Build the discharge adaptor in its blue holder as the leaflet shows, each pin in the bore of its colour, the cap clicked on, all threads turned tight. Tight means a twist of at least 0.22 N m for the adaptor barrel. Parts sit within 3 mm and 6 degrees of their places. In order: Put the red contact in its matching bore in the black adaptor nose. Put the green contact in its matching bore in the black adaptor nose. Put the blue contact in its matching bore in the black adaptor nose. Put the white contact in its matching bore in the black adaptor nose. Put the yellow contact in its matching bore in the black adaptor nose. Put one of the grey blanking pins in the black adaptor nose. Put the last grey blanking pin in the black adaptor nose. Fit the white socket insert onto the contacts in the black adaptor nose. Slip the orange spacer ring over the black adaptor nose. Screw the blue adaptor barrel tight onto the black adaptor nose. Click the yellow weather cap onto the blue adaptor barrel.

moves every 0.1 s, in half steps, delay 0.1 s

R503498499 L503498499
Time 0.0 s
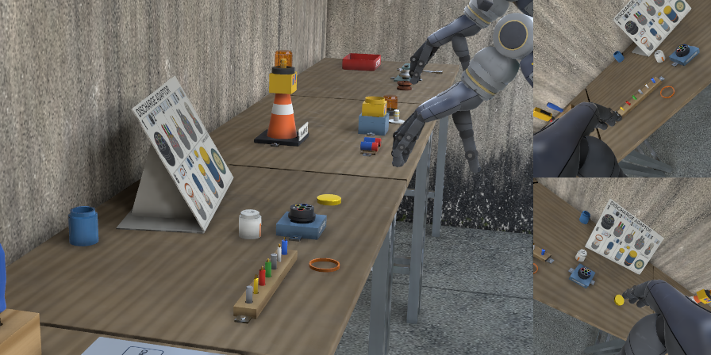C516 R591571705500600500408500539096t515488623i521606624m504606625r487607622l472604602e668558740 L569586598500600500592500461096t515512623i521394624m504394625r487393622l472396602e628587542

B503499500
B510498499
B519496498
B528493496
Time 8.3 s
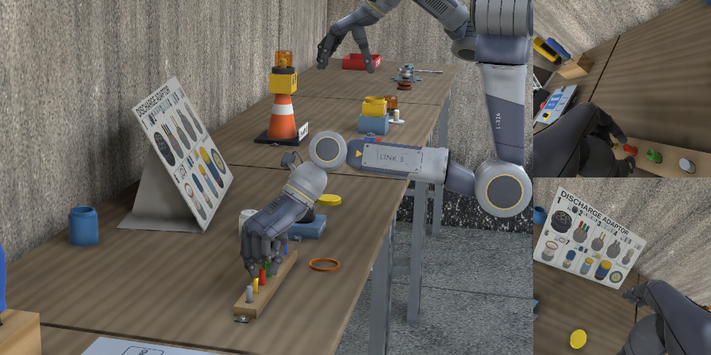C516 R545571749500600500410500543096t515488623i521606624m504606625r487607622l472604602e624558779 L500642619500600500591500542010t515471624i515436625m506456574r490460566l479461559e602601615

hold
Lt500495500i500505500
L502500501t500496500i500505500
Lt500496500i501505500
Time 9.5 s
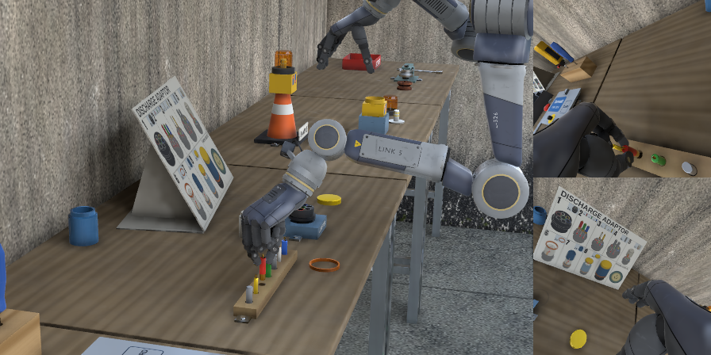C516 R545571749500600500410500543096t515488623i521606624m504606625r487607622l472604602e624558779 L500634620500600500591500542000t515464624i516443625m506456571r490460563l479461557e599600611

L520468575t501489497i502512496m500500497r500500497l500500498e465494473
L526488592e463496485
L528498599m500500497r500499497l500500498e454494491
L525500600
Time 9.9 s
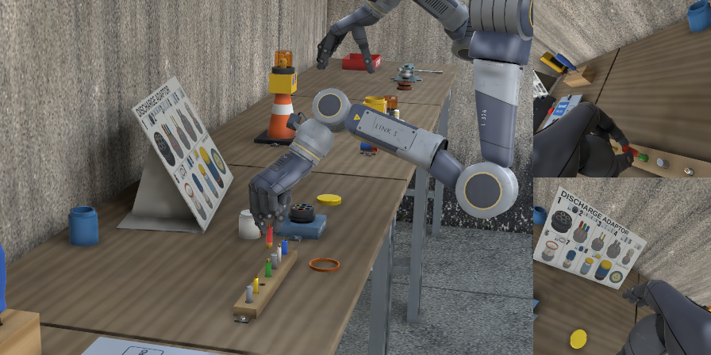C516 R545571749500600500410500543096t515488623i521606624m504606625r487607622l472604602e624558779 L504626634500600500591500542000t515464624i516443625m506456567r491460559l479461554e592599605

L526500598m500500497l500499498
L526500598m500499498r499499499
L528502599
L527502601e425478537
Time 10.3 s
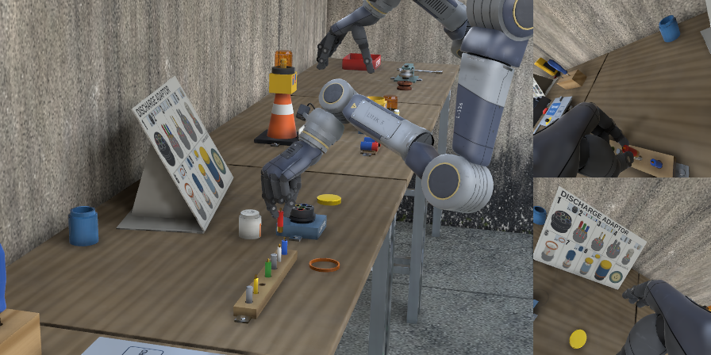C516 R545571749500600500410500543096t515488623i521606624m504606625r487607622l472604602e624558779 L509626656500600499591501542000t515464624i516443625m507456564r490459557l479460552e578597606

L527500601m500500499r500499499l500499499e427476549
L527500601e437476561
L528500599e449474570
L526498596e460474574
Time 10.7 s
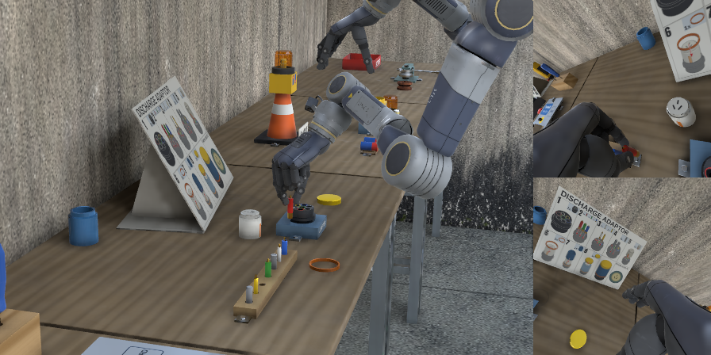C516 R545571749500600500410500543096t515488623i521606624m504606625r487607622l472604602e624558779 L514627679500600499591501542000t515464624i516443625m507455563r490458556l478459551e563592617

L525500589e469474574
L520500568
L513498544
L507498520
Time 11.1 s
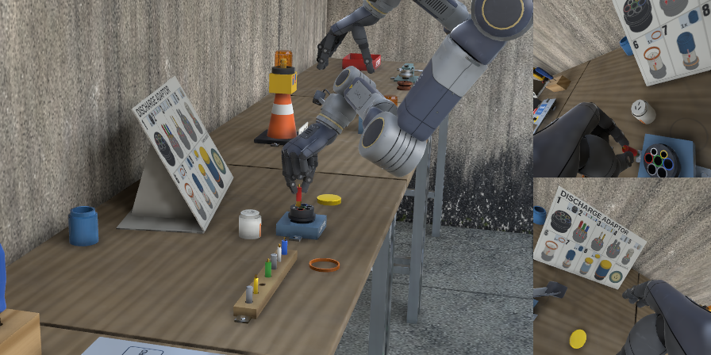C516 R545571749500600500410500543096t515488623i521606624m504606625r487607622l472604602e624558779 L519627698500600499591501542000t515464624i516443625m507455563r490458556l478459551e556587633

hold
hold
hold
hold
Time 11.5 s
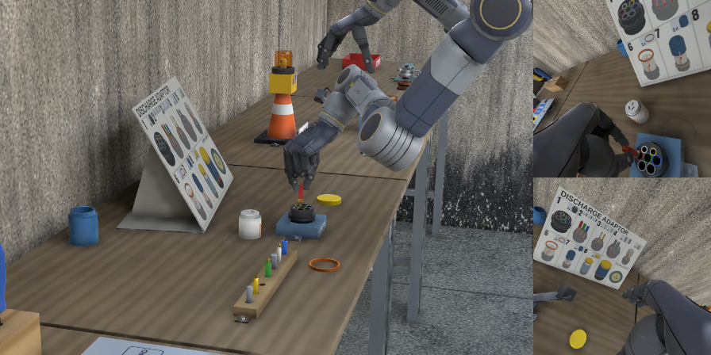C516 R545571749500600500410500543096t515488623i521606624m504606625r487607622l472604602e624558779 L520627701500600500591500542000t515464624i516443625m507455563r490458556l478459551e556586635

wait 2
L500500496
hold
L501498498
hold
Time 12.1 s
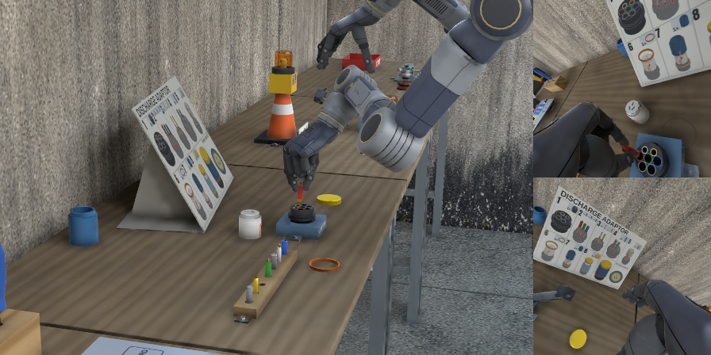C516 R545571749500600500410500543096t515488623i521606624m504606625r487607622l472604602e624558779 L520627701500600500591500542000t515464624i516443625m507455563r490458556l478459551e556586635

hold
L501508496502500501500
L502516494
L502520494503500499500
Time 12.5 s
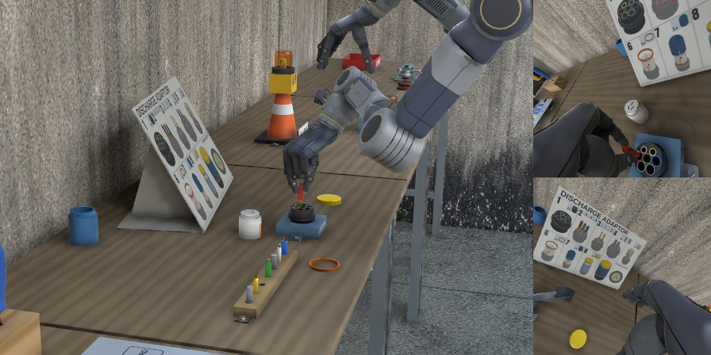C516 R545571749500600500410500543096t515488623i521606624m504606625r487607622l472604602e624558779 L520628701500600500591500542000t515464624i516443625m507455563r490458556l478459551e556586635

L501522496
L501522496500500500500
L503520499
L503520499
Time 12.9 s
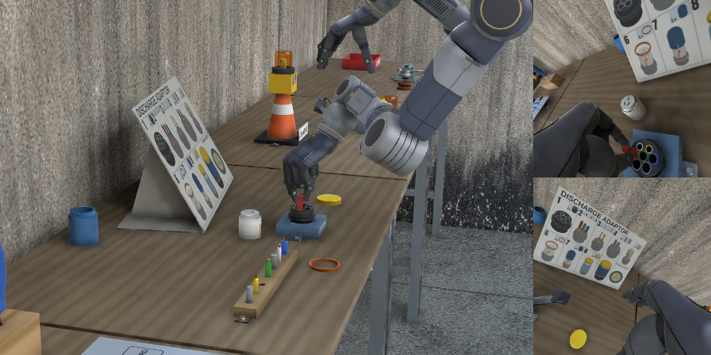C516 R545571749500600500410500543096t515488623i521606624m504606625r487607622l472604602e624558779 L520633700500600501591500541000t515464624i516443625m507455563r490458556l478459551e558588634

L501518498
L501510498
hold
hold
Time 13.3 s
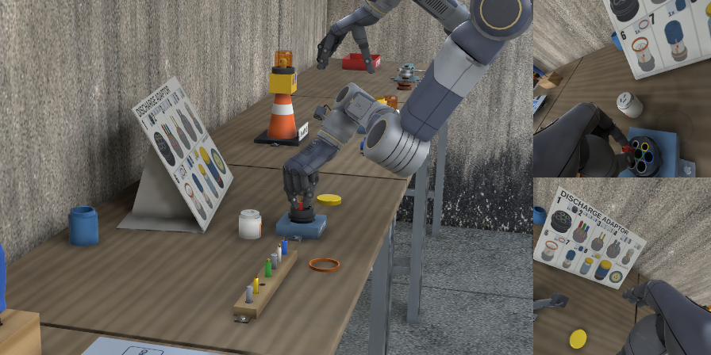C516 R545571749500600500410500543096t515488623i521606624m504606625r487607622l472604602e624558779 L520636700500600501591500541000t515464624i516443625m507455563r490458556l478459551e559588634

Lt501491497i501508497r500499500
Lt500497499i500503499
Lt500501500i500499500r500501500
Lt500502500i500498500r500501500
Lt500503500i500497500
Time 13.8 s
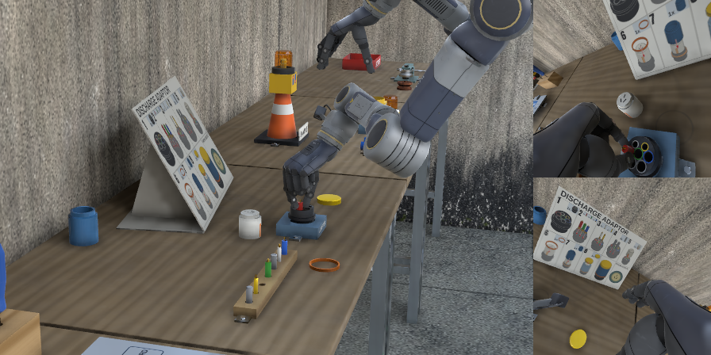C516 R545571749500600500410500543096t515488623i521606624m504606625r487607622l472604602e624558779 L520636700500600501591500541002t515465624i516442626m507455563r490458556l478459551e559588634

Lt500504500i499496500
Lt500504500i499495500m500501505r500500503l500500503
Lt500503500m500501504r500501504l500501503
Lm500501508r500501507l501502506
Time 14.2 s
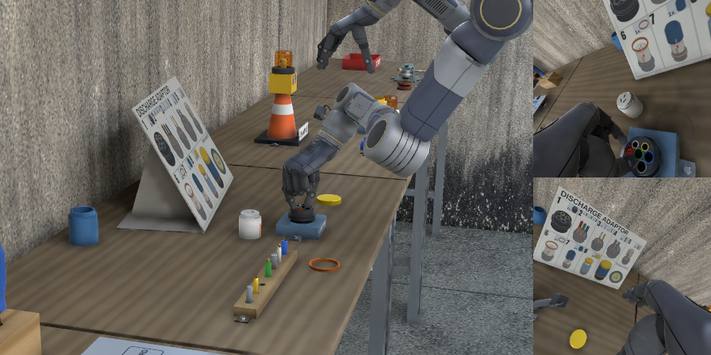C516 R545571749500600500410500543096t515488623i521606624m504606625r487607622l472604602e624558779 L520636700500600501591500541008t515470624i515437625m507456565r490458558l478459552e559588634

Ll500501504
L501496496r500501504l500500503
L502482494m500500502r500500502l500500502
L501468487m500500502r500500502
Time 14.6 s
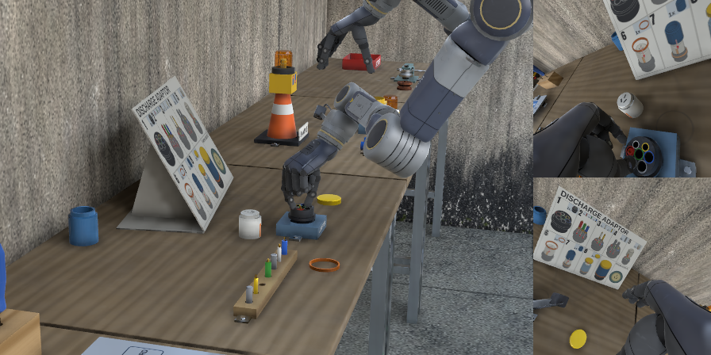C516 R545571749500600500410500543096t515488623i521606624m504606625r487607622l472604602e624558779 L520636700500600501591500541009t515470624i515436626m507457571r490460564l478460557e559588633

L490470455m500500502e499506465
L482484420m499500502l500500501e512516436
L479494401
L477498396m500499501
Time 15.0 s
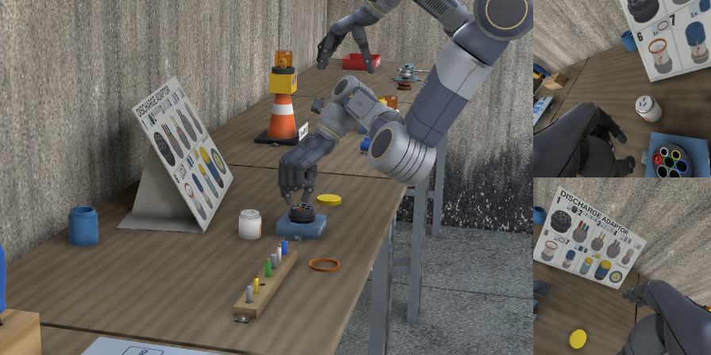C516 R545571749500600500410500543096t515488623i521606624m504606625r487607622l472604602e624558779 L517631688500600501591500541009t515471624i515436626m506457574r490460566l478460559e560590625

L477498396
L477500396e559520444
L477500396497500501500
L475500395
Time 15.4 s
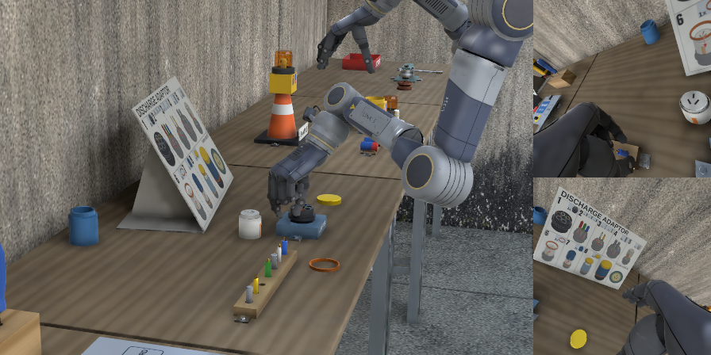C516 R545571749500600500410500543096t515488623i521606624m504606625r487607622l472604602e624558779 L512630666500600501591499541010t515471624i515436626m507456574r490460566l478460559e573596610

L477500396
L477500394e568512497
L477500394
L478504399
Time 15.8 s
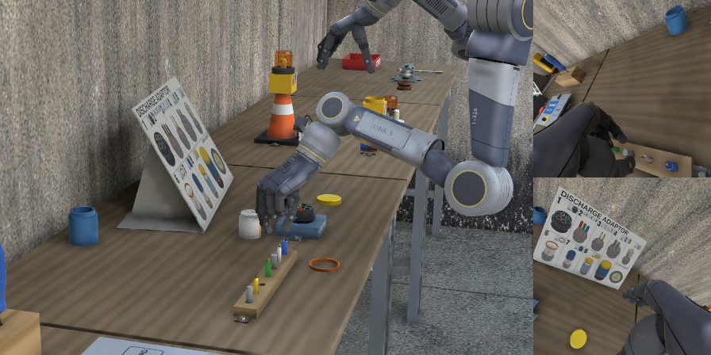C516 R545571749500600500410500543096t515488623i521606624m504606625r487607622l472604602e624558779 L506631643500600501591500541010t515471624i515436626m507456574r490460566l478460559e590599607

L484528427
L492552456
L499554480
L502538494
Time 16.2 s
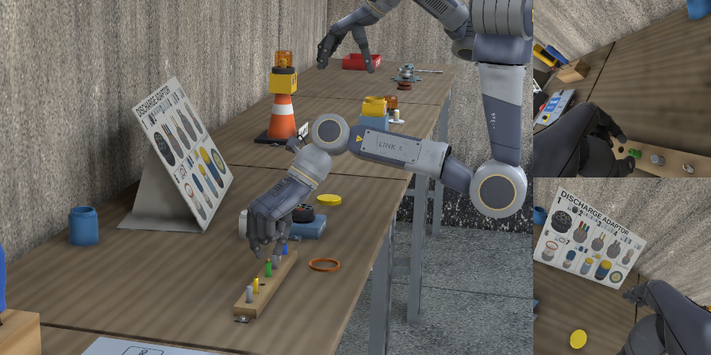C516 R545571749500600500410500543096t515488623i521606624m504606625r487607622l472604602e624558779 L503638629500600501591499541010t515471624i515436626m507456574r490460566l478460559e600601613

L503520499
hold
hold
hold
L502498501t500496500i500505500
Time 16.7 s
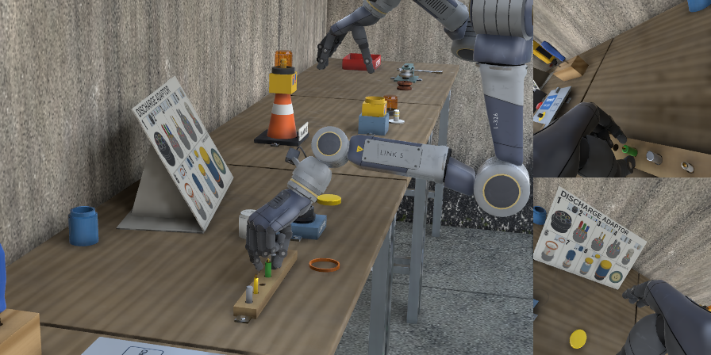C516 R545571749500600500410500543096t515488623i521606624m504606625r487607622l472604602e624558779 L503642629500600500591500541010t515471624i515436626m507456574r490460566l478460559e602601616

L501498503t500495500
Li501506500
L503500499t500496500i501506500
Lt500496500i501506500
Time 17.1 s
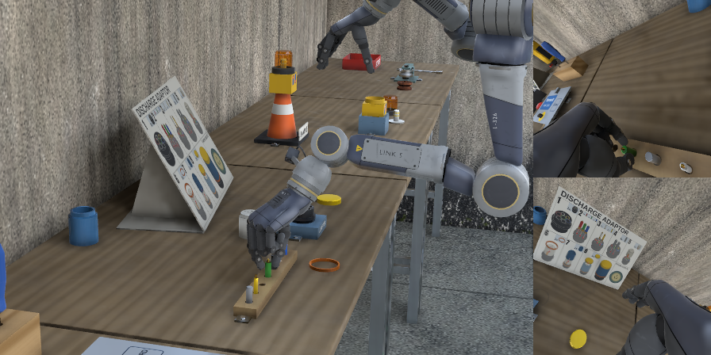C516 R545571749500600500410500543096t515488623i521606624m504606625r487607622l472604602e624558779 L502642629500600500591500541003t515466624i516440626m507456574r490460566l478460559e601601615

Lt500499500i500502500
Lt501496499i501505498m500500499
L503496499t501491497i501509496m500500497r500500497l501500498
L503482499t501488496i502511496
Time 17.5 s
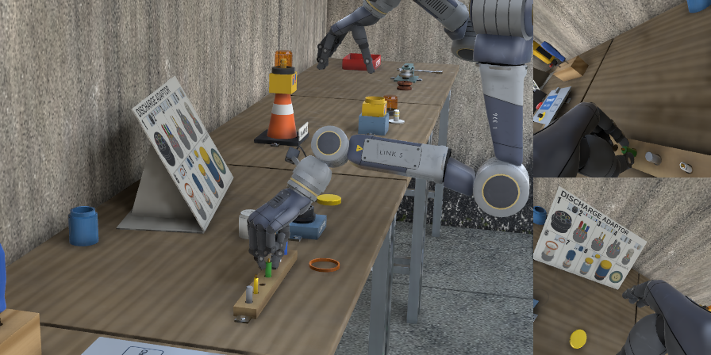C516 R545571749500600500410500543096t515488623i521606624m504606625r487607622l472604602e624558779 L502642629500600500591500541001t515466625i516443626m507456574r490460566l478460559e602601616

L503462499m500500497l501500497
L504436501t501488496i502512496m500500497r500500497e466494454
L506420513m500500497l500500498e450490442
L514442546t502489497m500500497r500500497l500500498e444490456
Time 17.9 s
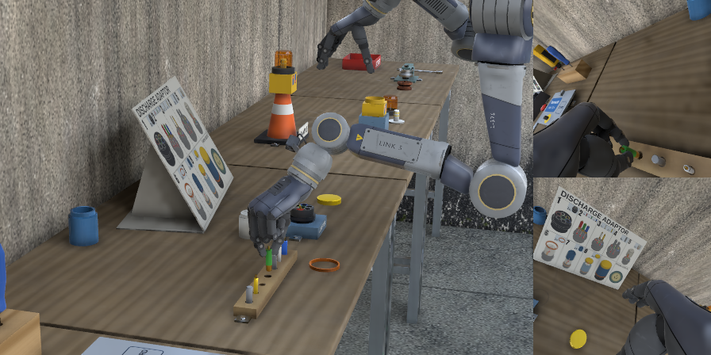C516 R545571749500600500410500543096t515488623i521606624m504606625r487607622l472604602e624558779 L503634630500600500591500541000t514464624i516443626m507456570r491460562l479460556e598601611

L523474584e441492475
L527492601m500500497r499500497l500499498e433490489
L527498605e426486501
L527502605m500500497r500499498l500499498e422482517
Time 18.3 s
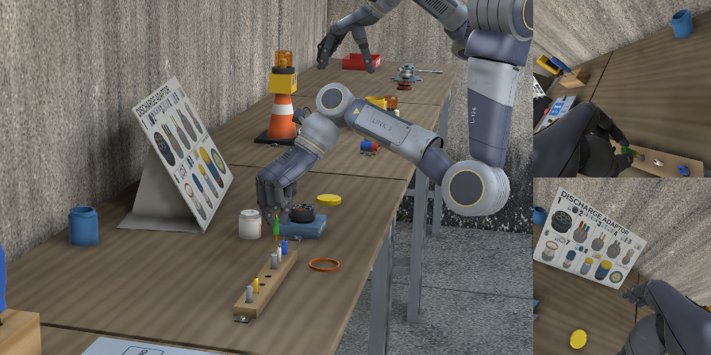C516 R545571749500600500410500543096t515488623i521606624m504606625r487607622l472604602e624558779 L506626646500600500591500541000t514464624i516444626m507456567r490460559l479460554e586599605

L530502604e421480531
L530500604m500499497r500499499l500499498
L527500605
L527500605
